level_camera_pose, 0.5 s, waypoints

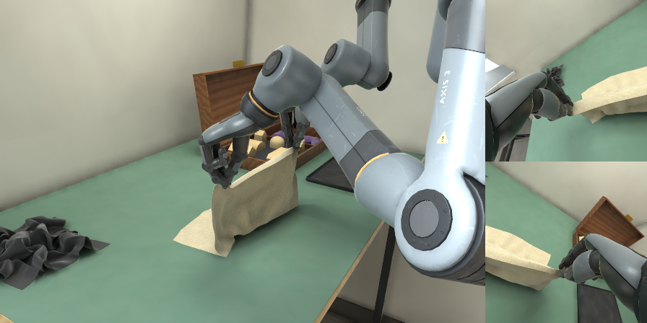R 127 283 917, 1 100 1, -66 0 75, 0, tips 16 39 124, 24 51 125, 6 49 125, -14 43 56. L -20 284 687, 1 100 1, 96 0 -29, 0, tips 18 -45 123, 24 -52 125, 6 -43 122, -14 -43 56. Base. Camera 1224, 1 34 94, 100 -4 0
R532571479501600501434500575000t500500500i500500500m500500500r500500500 L495571422501600501596500471000t500500500i500500500m500500500r500500500 B500500500

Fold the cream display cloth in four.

R536572477501600501433500574000t506531485i498484493m500484490 L499573419501600501595500470000t503474486i499520491m500509494
